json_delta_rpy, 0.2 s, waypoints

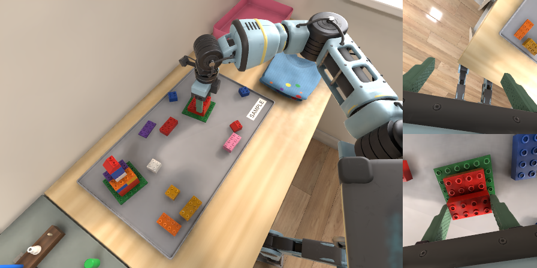R 498 -449 834, 1 0 -100, -18 -98 0, 62. L 415 133 1025, 0 0 -100, 0 -100 0, 110. Base. Camera 415 28 1431, 9 -50 -86, -97 -24 4

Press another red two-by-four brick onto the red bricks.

{"right": {"position": {"x": 0.0, "y": 0.0, "z": -12.0}, "rotation": {"roll": 0.1, "pitch": 0.2, "yaw": 0.0}, "grip": 0.48}, "left": {"position": {"x": 0.8, "y": -0.2, "z": -0.2}}, "base": {"forward": -0.1, "left": -0.1, "turn_left": 0.0}}
